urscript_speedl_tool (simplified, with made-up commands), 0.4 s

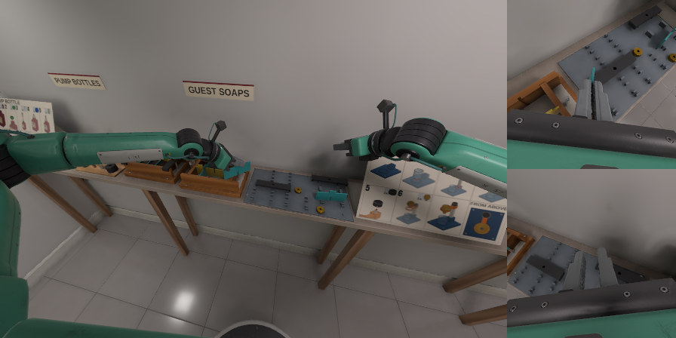R 289 307 476, -29 57 77, 94 0 35, 18. L -47 395 499, 66 64 39, 51 0 -86, 3. Base. Camera 1349, 0 65 76, 100 0 0

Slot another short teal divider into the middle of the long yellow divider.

right: speedl(in_tool([0.000, 0.000, 0.000, 0.00, 0.00, 0.00]), a=5)
right: rq_move(214)
left: speedl(in_tool([-0.030, -0.122, -0.054, 0.53, 0.00, -0.44]), a=5)
left: rq_move(254)
set_base([0.000, 0.000, 0.000])
